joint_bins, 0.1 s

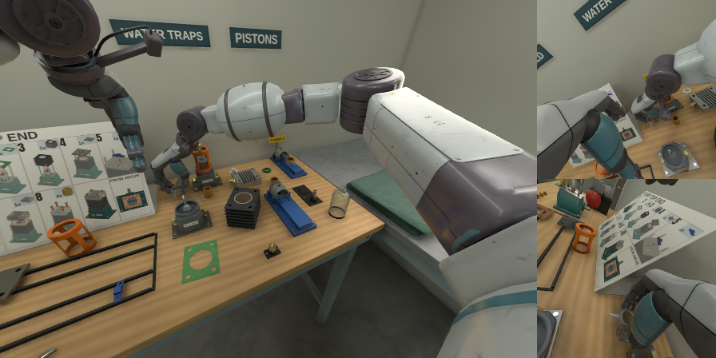R joints -39 141 71 90 103 -43 -3, 858 -78 44, 0 -1 -100, 63 78 -1, 30, tips 22 32 153, 30 82 154, 6 82 155. L joints 136 29 -73 110 68 -100 76, 718 -21 251, 0 0 -100, -100 0 0, 119, tips 22 14 152, 30 -130 154, 6 -130 154. Torso joints 269. Base. Camera 255 -50 417, 69 -48 -55, -57 -82 0

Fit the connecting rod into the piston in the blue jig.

133 122 128 137 128 125 130 32 128 128 128 128 128 128 128 128 128 128 128 128 128 128 128 128 255 128 128 128 128 128 128 128 128 128 128 128 128 128
